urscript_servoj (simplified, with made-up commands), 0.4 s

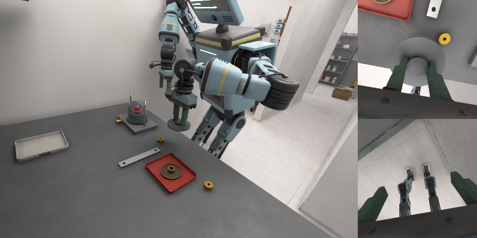R joints 159 -4 -147 122 -40 28 -115, 359 -71 118, 0 0 -100, 0 -100 0, 110. L joints 96 65 -75 111 86 -95 63, 444 345 129, 0 0 -100, 30 -95 0, 34. Torso joints 466. Base. Camera 737 904 461, -41 -79 -46, -91 40 12
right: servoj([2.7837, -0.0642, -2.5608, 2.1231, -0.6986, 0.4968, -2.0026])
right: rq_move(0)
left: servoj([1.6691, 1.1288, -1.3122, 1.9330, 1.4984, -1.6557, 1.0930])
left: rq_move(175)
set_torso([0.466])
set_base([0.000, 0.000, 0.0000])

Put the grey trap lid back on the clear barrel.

right: servoj([2.7826, -0.0643, -2.5616, 2.1238, -0.6991, 0.4949, -2.0026])
left: servoj([1.7902, 0.8726, -1.2955, 1.8023, 1.5474, -1.7761, 1.2222])
left: rq_move(254)
set_base([0.000, 0.000, -0.0002])
